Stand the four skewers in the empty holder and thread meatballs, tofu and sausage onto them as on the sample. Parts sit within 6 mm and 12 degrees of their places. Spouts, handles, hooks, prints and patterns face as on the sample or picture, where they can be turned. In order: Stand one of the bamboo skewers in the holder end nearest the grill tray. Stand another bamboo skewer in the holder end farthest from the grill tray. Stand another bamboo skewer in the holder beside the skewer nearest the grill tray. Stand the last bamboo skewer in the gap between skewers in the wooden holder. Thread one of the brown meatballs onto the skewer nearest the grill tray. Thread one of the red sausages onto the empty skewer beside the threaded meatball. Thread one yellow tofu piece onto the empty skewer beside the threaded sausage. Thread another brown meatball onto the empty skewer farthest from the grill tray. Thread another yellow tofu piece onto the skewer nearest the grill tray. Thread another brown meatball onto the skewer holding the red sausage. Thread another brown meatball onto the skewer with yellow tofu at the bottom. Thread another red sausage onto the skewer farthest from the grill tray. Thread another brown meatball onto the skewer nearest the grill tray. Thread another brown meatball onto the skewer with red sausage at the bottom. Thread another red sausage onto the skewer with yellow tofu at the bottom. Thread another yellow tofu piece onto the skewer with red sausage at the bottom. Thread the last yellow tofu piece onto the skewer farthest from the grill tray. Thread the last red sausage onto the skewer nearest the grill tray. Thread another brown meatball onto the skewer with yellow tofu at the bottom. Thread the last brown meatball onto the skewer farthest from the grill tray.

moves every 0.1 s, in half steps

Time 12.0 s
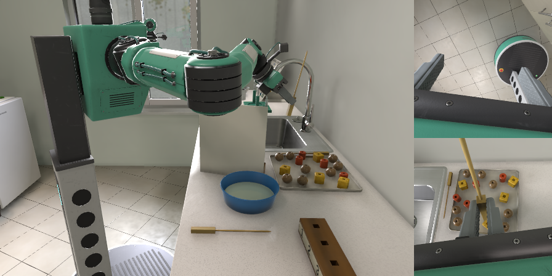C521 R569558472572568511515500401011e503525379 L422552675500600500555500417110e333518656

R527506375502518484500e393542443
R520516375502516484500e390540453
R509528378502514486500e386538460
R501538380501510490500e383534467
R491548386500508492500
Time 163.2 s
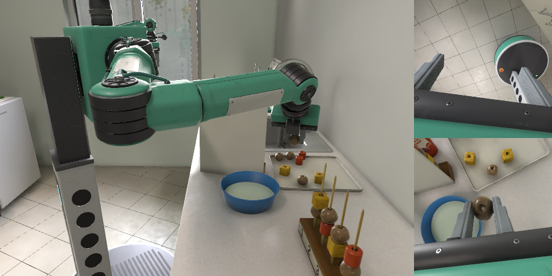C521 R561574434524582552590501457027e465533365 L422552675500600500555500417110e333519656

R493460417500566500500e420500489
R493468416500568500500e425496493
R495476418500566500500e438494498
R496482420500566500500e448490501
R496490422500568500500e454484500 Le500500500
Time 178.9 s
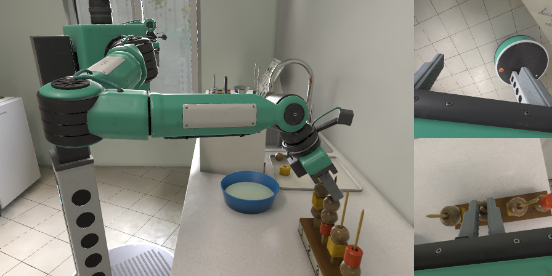C521 R568584380557582498497500400012e445533364 L422552675500600500555500417110e333518656

hold
hold
R471478499
R447460507500496500524
R438478539500478500500e447500505
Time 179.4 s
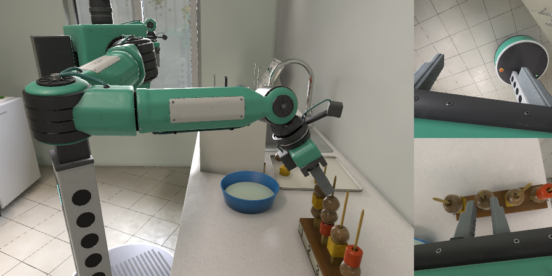C521 R562580382557582500499500400032e440532365 L422552675500600500555500417110e333518656

R448512579500458500500e462510504
R464542604502444501500e487512503
R480558615502438501500e515510500
R498560619500436500500e544512497
R512554621500436500500e571510496
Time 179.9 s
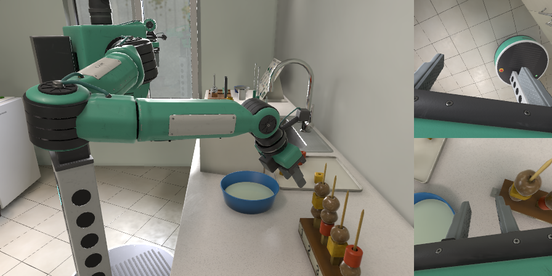C521 R555592411549582528550500413036e439535365 L422552675500600500555500417110e333518656

R524548622502434501500e598510499
R531544620502434501500e613506503
R535538619500438500500e624500510
R539536620500440500500e639494522
R540530616500448500500e642484533
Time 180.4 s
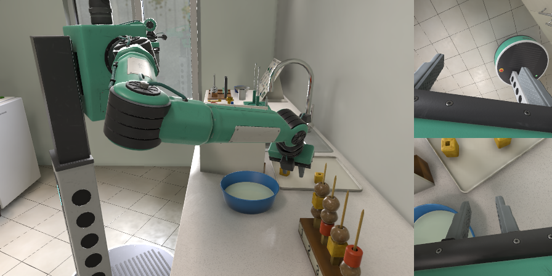C521 R565603443525582551589501455036e470535367 L422552675500600500555500417110e333518656

R541524612500456500500e644466544
R540520614500464500500e643448554
R542518616501470498500e639452570
R541514618501480498500e625466576
R544510617500486500500e612478585
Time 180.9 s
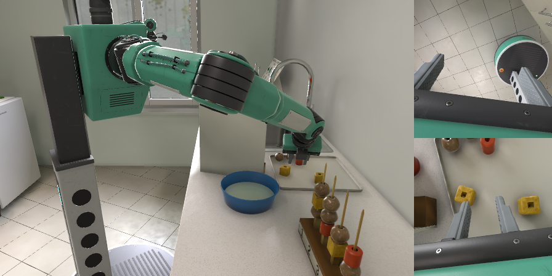C521 R577609474510582556598501481036e507525382 L422552675500600500555500417110e333518656

R544508617500490500500e603490589 Le501504502
R543506613501494498500
R536506600501494498500
R529504578
R515500543500498500500
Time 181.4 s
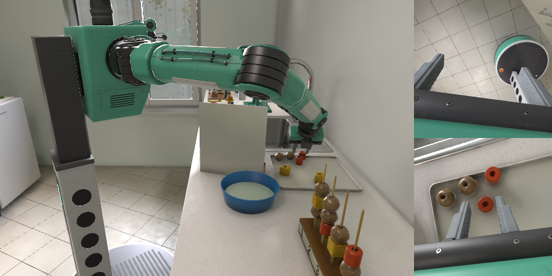C521 R587612501507582556599501487036e529523404 L422552676500600500555500417110e333519656

R505496514
hold
hold
hold
hold
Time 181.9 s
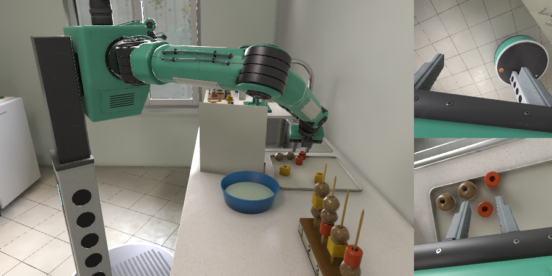C521 R588611501507582556599501487036e530523406 L422552675500600500555500417110e333519656

R500500500
R499500498
hold
R499498498
hold
hold
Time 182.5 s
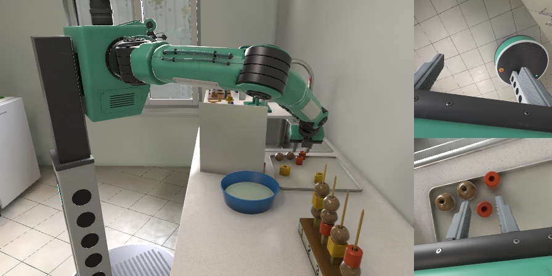C521 R588611501507582556599501487036e530524406 L422552675500600500555500417110e333519656

R498526499500500500497
R498550499500500500496
R499554498
R498538499502500501497
R498520499
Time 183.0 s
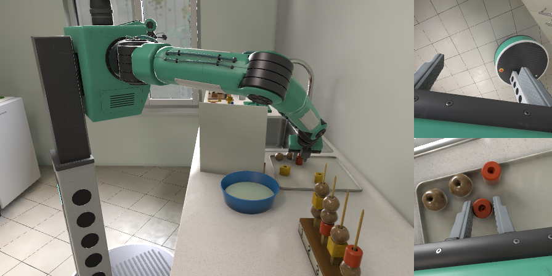C521 R588622501506582557599501488029e532527409 L422552675500600500555500417110e333519656

R499506498501500498497
R499500498
R499500498500500500497
R498500499
hold
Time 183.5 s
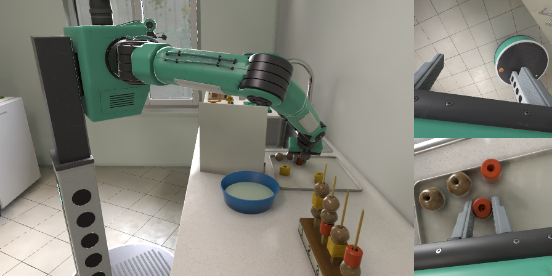C521 R588623501506582557599501488025e533528409 L422552675500600500555500417110e333519656

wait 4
R498496499
R498488499
R499464498
R497436495500502500500
R496410482500508500500
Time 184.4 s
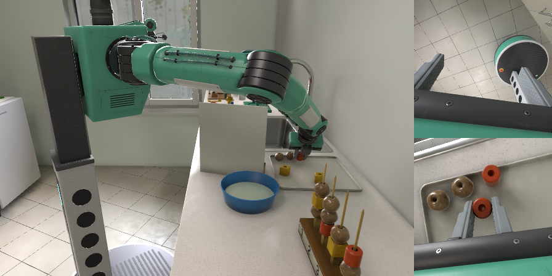C521 R588616501507582557599501487025e531526406 L422552675500600500555500417110e333519656

R493398465500514500500e459466450
R488404435500526500500
R486418412500538500500
R483430398500542500500
R484432396500542500500
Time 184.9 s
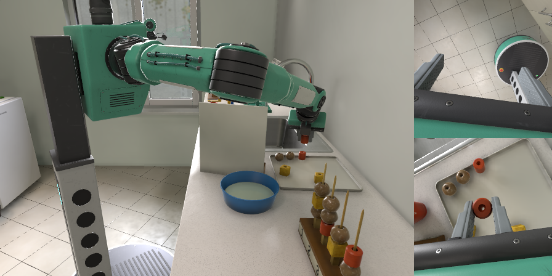C521 R585592483522582553592500461025e512523386 L422552675500600500555500417110e333519656

R482436394500542500500
R482440394500542500500
R480444389500542500500
R478450387499540502500e413538463
R477456382499538502500e413540469
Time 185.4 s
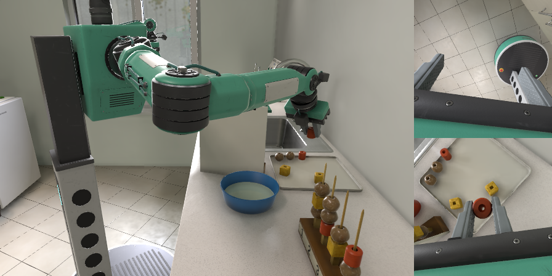C521 R581578457539582542573500432025e486532371 L422552675500600500555500417110e333518656

R477458382500538500500e417536476
R478462380500538500500e417528478
R476464380500538500500e424522484
R476466380500536500500e430520490
R474468379500536500500e436518493
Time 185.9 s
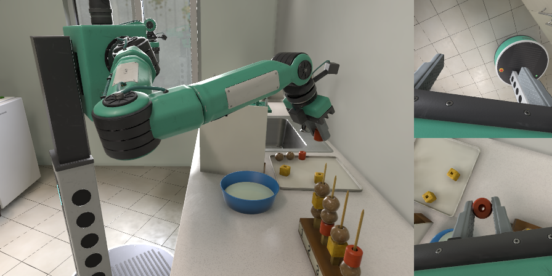C521 R574567422552582525542501409025e464540366 L422552675500600500555500417110e333518656

R472476377500536500500e437516496
R470484378498534501500e441514497
R468490378498530501500e442512499
R464500377500528500500e444510502
R464508379500526500500e443512504
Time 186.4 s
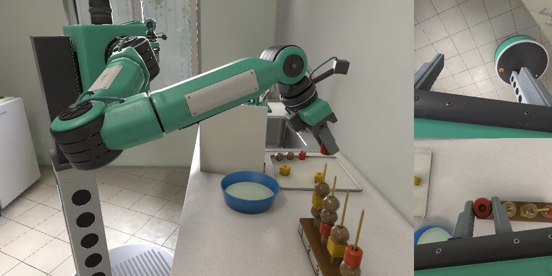C521 R566563389556582508513501401025e447544366 L422552675500600500555500417110e333518656

R463514383500524500500e449512505
R467514398500522500500e457510505
R473512421498516499500e470508504
R485504455498510499500
R494500484
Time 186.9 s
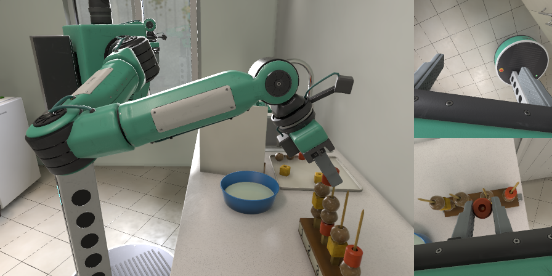C521 R559566366557582499497500400025e438547367 L422552675500600500555500417110e333518656

hold
hold
hold
R517502498
R533504498
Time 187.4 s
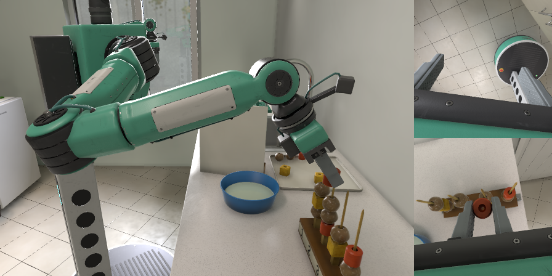C521 R560566366557582498496500400025e439546367 L422552675500600500555500417110e333518656

R542504499
R537504499
R521510499
R504518499e506510502
R496524499
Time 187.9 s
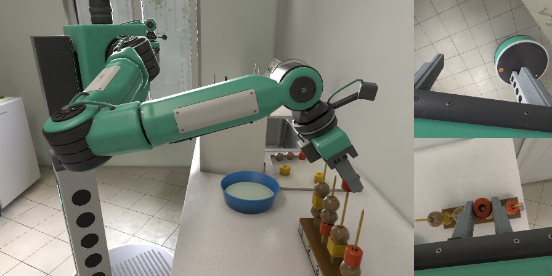C521 R568569366556582498496500400025e445545366 L422552675500600500555500417110e333518656

R496526499
R498540499
R499560498e493516504
R499572498e492520506
R499572498e495516505
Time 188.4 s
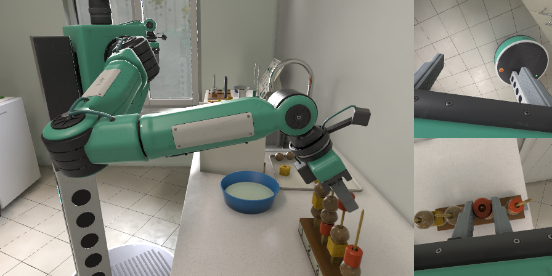C521 R568581366557582498496500400025e444549367 L422552675500600500555500417110e333518656

R499562498e495516505
R497550497
R499530498
hold
hold
